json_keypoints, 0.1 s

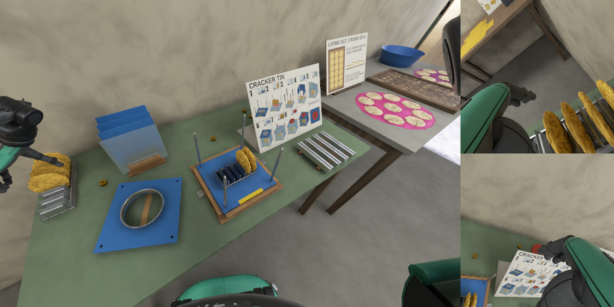R 509 -131 553, 0 0 -100, 100 0 0, 96, tips 15 -12 123, 21 106 124, 4 106 125, -13 107 122, -28 104 102. L 493 556 118, 1 0 -100, 46 -89 0, 96, tips 15 18 120, 21 -108 123, 4 -112 122, -12 -113 118, -28 -110 98. Base. Head -7 42. Camera 123 -10 546, 67 -9 -74, -12 -99 1
{"right": {"points": [508.8, -131.5, 672.8, 451.0, -131.4, 552.7, 567.0, -131.2, 552.9], "thumb": [14.9, -12.0, 123.1], "index": [21.1, 105.6, 124.2], "middle": [3.9, 106.3, 125.3], "ring": [-12.6, 106.7, 121.6], "little": [-28.1, 104.4, 102.2]}, "left": {"points": [491.9, 556.0, 238.4, 519.5, 504.8, 118.5, 466.1, 607.8, 118.3], "thumb": [15.0, 18.3, 119.6], "index": [20.9, -108.3, 123.1], "middle": [4.0, -112.2, 122.1], "ring": [-12.3, -112.7, 118.4], "little": [-27.9, -110.0, 98.1]}, "base": [0.0, 0.0, 0.000], "head": [-0.122, 0.737]}

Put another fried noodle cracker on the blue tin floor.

{"right": {"points": [509.1, -131.4, 672.6, 451.3, -131.2, 552.5, 567.3, -131.1, 552.7]}, "left": {"points": [491.8, 556.1, 205.8, 519.4, 504.8, 85.9, 466.1, 607.8, 85.7], "thumb": [15.5, 18.8, 119.7], "index": [21.1, -111.4, 121.1], "middle": [4.0, -112.1, 122.3], "ring": [-12.2, -112.9, 118.5], "little": [-28.1, -110.7, 98.0]}, "base": [-0.1, -0.1, 0.000], "head": [-0.122, 0.735]}
